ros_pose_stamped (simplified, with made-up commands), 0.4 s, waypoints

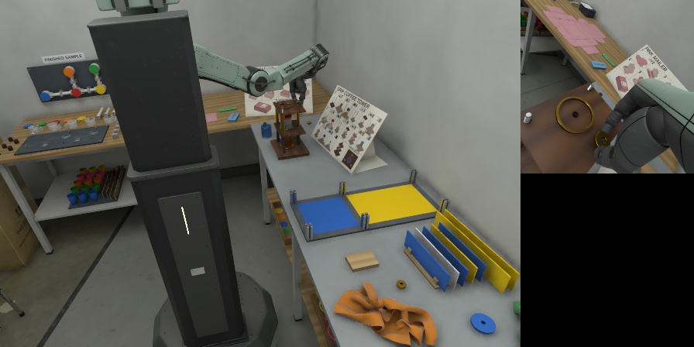R 485 -561 263, 0 0 -100, 94 34 0, 10, tips 18 35 149, 23 75 150, 8 54 84, -13 51 73. Base. Camera -1051 -116 885, 83 -13 -54, -19 -98 -7
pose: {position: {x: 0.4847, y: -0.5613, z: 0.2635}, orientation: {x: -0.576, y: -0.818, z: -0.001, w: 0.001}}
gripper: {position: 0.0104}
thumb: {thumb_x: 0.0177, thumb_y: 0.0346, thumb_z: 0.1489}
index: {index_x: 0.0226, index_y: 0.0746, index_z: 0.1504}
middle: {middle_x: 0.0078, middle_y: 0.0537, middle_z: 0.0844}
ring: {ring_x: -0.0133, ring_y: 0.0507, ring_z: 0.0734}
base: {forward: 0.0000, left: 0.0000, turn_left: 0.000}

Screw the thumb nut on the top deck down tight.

pose: {position: {x: 0.4843, y: -0.5610, z: 0.2641}, orientation: {x: -0.576, y: -0.817, z: 0.000, w: 0.001}}
gripper: {position: 0.0183}
thumb: {thumb_x: 0.0216, thumb_y: 0.0291, thumb_z: 0.1489}
index: {index_x: 0.0202, index_y: 0.0797, index_z: 0.1503}
middle: {middle_x: 0.0078, middle_y: 0.0538, middle_z: 0.0837}
ring: {ring_x: -0.0133, ring_y: 0.0497, ring_z: 0.0744}
base: {forward: -0.0002, left: 0.0000, turn_left: 0.000}
